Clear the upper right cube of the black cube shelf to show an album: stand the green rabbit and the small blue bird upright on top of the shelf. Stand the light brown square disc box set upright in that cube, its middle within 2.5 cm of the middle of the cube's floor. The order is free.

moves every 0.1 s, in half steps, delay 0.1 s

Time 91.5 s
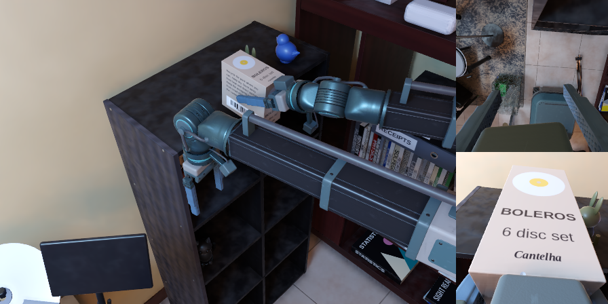C544 R512657467433536565570500571065e579634417 L479697412500600500559500581080e500634398

R588494552
R588494552
R589496553500502500500
R591496554
R588494552502502501500
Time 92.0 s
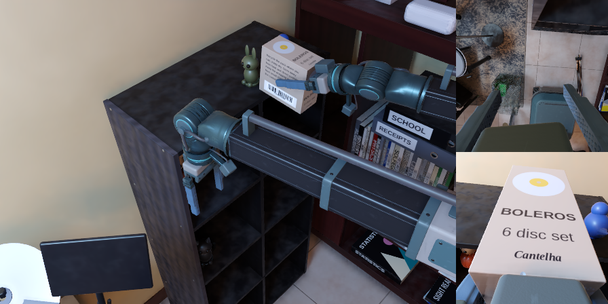C544 R536657482434536566571500570065e600634427 L479697412500600500559500581080e500634398

R584494550
R578494545
R563494536
R543496525
R522496510
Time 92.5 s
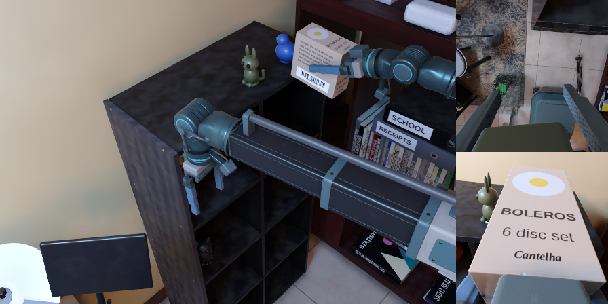C544 R555657494434536567571500570065e615634435 L479697412500600500559500581080e500634398

hold
hold
hold
R503496499
L501498498
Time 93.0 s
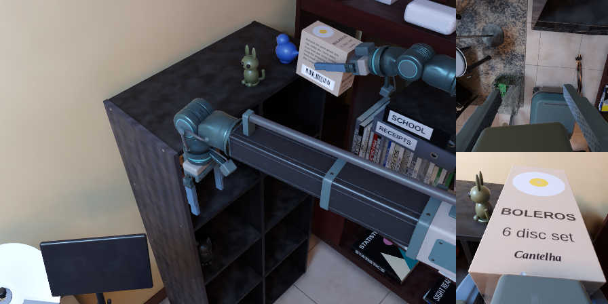C544 R557657495435536567571500570065e616634435 L479697412500600500559500581080e500634398

R504502498e500508500 L501504498e499508502
R502510497e498516499 L503512499e499516502
R502520497e498524499 L503520499e499524502
R503526499e497532501 L501528498e499532502
R503534499e499538502 L502534497e499538502
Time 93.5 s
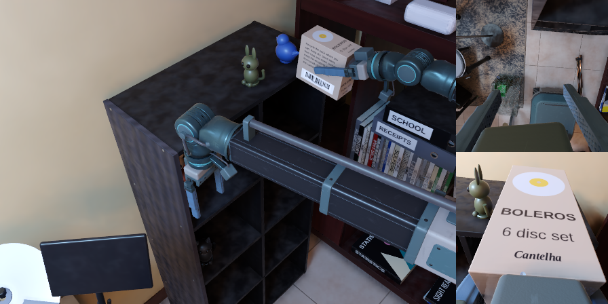C544 R557662495435536567572500570065e616639435 L479702412500600500559500581080e500639398

R504542498e497542501 L502542497e500542500
R502546497e497542501 L503548499e499542502
R502550497e496542502 L503552499e499542502
R503548499e496542502 L503552499e499542502
R503544499e499542502 L501552498e499542502
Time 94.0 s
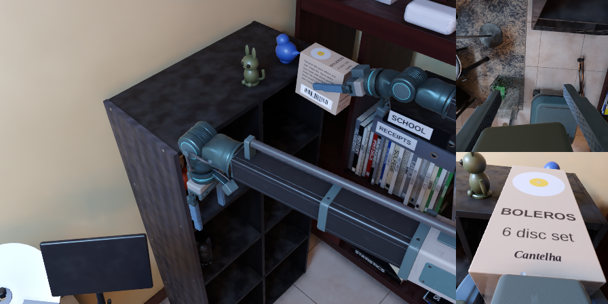C544 R557674495435537566572500570065e615649435 L479713412500600500559500581080e500649398

R504542498e498544499 L501552498e499544502
R502544497e498542499 L501554498e499542502
R502544497e497542501 L502554497e499542502
R503544499e497542501 L504554498e500542500
R503544499e499542502 L503552499e499542502
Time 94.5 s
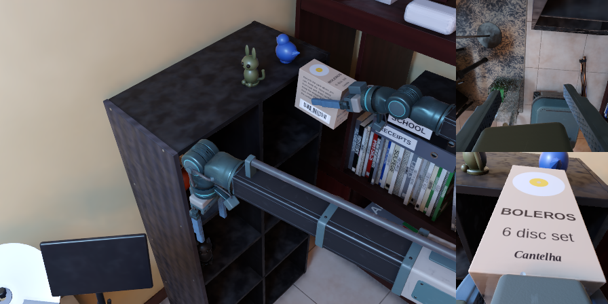C544 R557688495435537566572500570065e615664436 L479727412500600500559500581080e500664398

R503544499e497544501 L503554499e499544502
R502544497e498544499 L501554498e499544502
R502544497e498542499 L501554498e499542502
R502544497e497544501 L501554498e499544502
R503544499e499542502 L501554498e499542502
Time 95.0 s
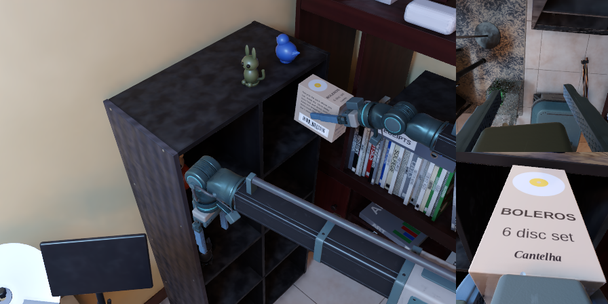C544 R557701495435537566572500570065e615677436 L479740412500600500559500581080e500677398

R503542499e499542502 L501552498e499542502
R503542499e500544500 L503552499e499544502
R502542497e498542499 L503550499e499542502
R502544497e498542499 L503552499e499542502
R504544498e497544501 L501554498e499544502
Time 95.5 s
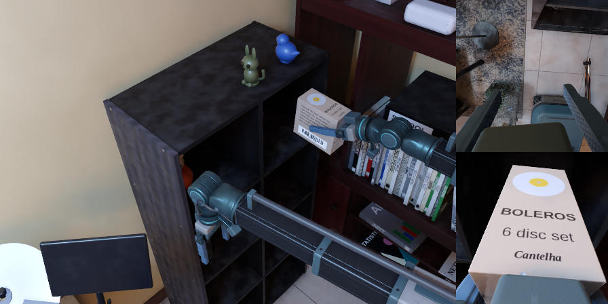C544 R557713495435537566572500570065e615689435 L479752412500600500559500581080e500689398

R503542499e499542502 L501552498e499542502
R503544499e497544501 L501552498e499544502
R501542498e497542501 L501552498e499542502
R501542498e498544499 L501552498e499544502
R502542497e500542500 L503550499e500542500
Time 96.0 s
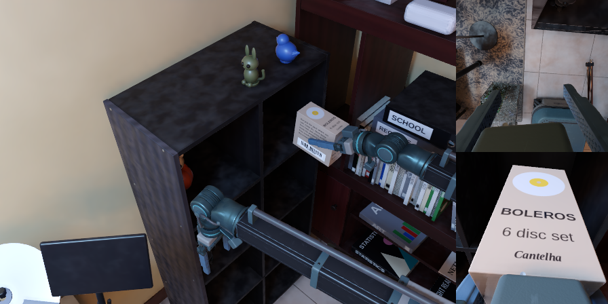C544 R557725495435537567572500570065e615702436 L479765412500600500559500581080e500702398

R504538498e501544498 L503546499e500544500
R503530499e501542498 L501538498e499542502
R503522499e500530500 L501526498e499530502
R502512497e498518499 L501514498e499518502
R502502497
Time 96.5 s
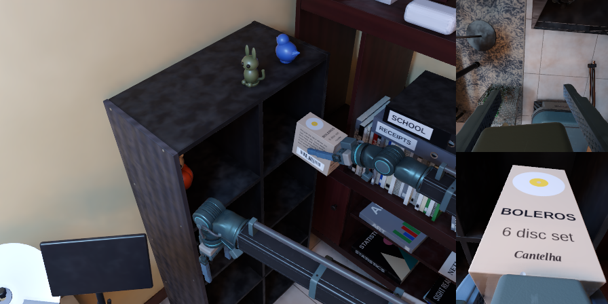C544 R557734495435535567572500570065e616711435 L479774412500600500559500581080e500711398

hold
hold
R503496499
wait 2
R490496510
R470496532
R450496552
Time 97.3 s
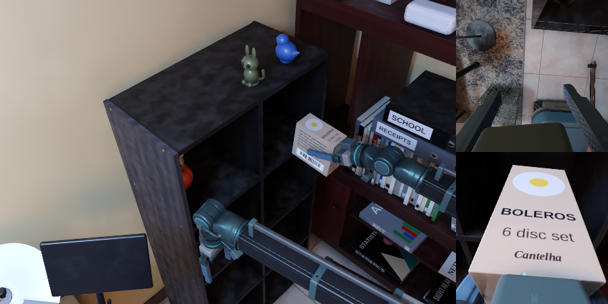C544 R555734497435536567571500570065e612711439 L479774412500600500559500581080e500711398

R437498566500500500500
R429498572
R428496574
R427494576
R428496574500502500500
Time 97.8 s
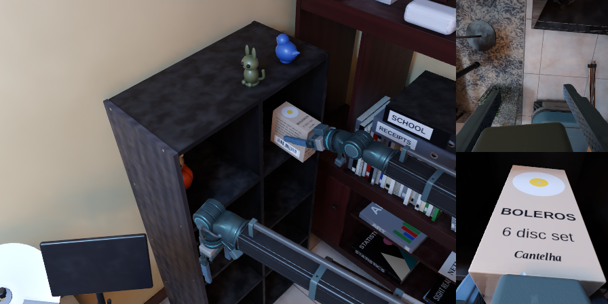C544 R536735517435537567571500570065e593711459 L479774412500600500559500581080e500711398

R428496574
R428494574
R436498567498500499500
R448506555496500495500
R466512536494500494500
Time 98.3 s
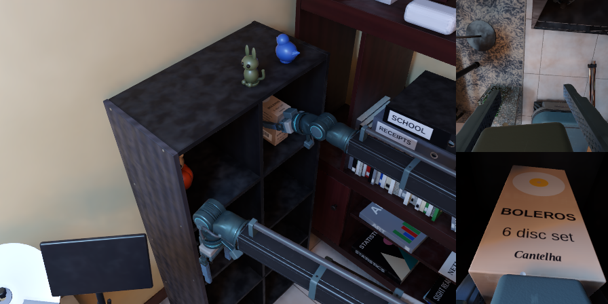C544 R517736537436539567572500569065e573711479 L479774412500600500559500581080e500711398

R487514515492500493500
R500508500496500495500
hold
R502496497
hold
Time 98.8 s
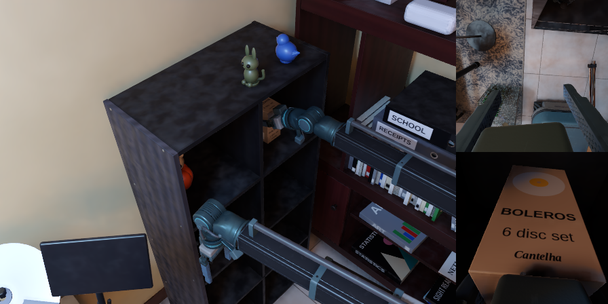C544 R513739541438544565572500569065e570711482 L479774412500600500559500581080e500711398

R501496498500500500515
R501498498
hold
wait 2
R503498499
hold
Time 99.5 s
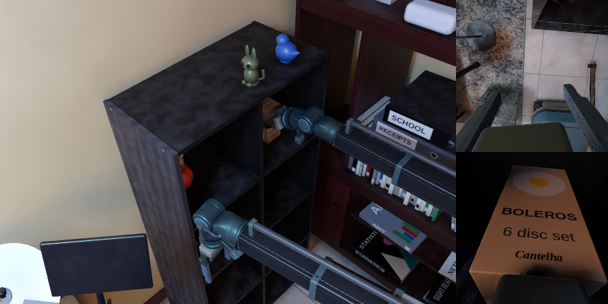C544 R513739541438544565572500569080e570711482 L479774412500600500559500581080e500711398

R513498489500500500500
R529498470498498499500
R546498452
R557496440
R562496436
R564496435
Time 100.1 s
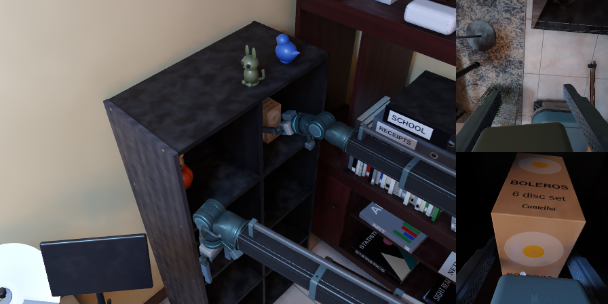C544 R524740530438545564572500570080e582711470 L479774412500600500559500581080e500711398

R563496437
R560496440
R550496448
R539496460
R525498477
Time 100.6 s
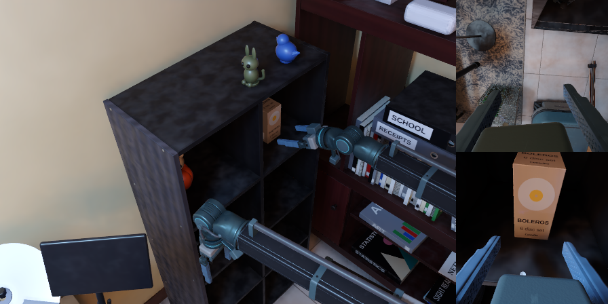C544 R539740514438545564572500570080e597711455 L479774412500600500559500581080e500711398

R510498490
R503496499
hold
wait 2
R501496498
R499496497
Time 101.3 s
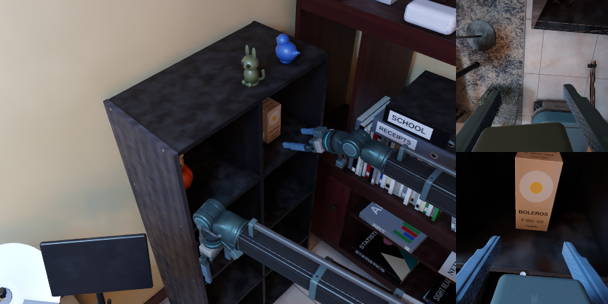C544 R541740512438545564572500570080e598711454 L479774412500600500559500581080e500711398

hold
hold
hold
hold
hold
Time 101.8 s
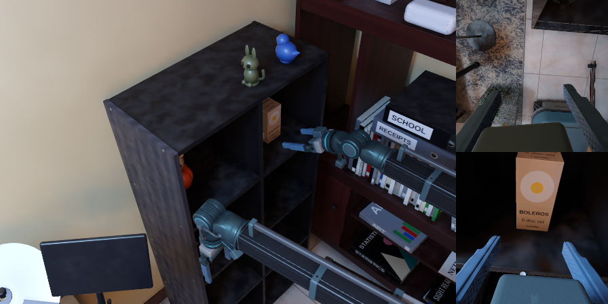C544 R541740512438545564572500570080e598711454 L479774412500600500559500581080e500711398

hold
hold
hold
hold
hold
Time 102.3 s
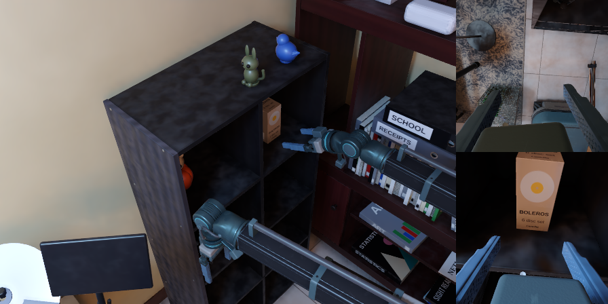C544 R541740512438545564572500570080e598711454 L479774412500600500559500581080e500711398

done
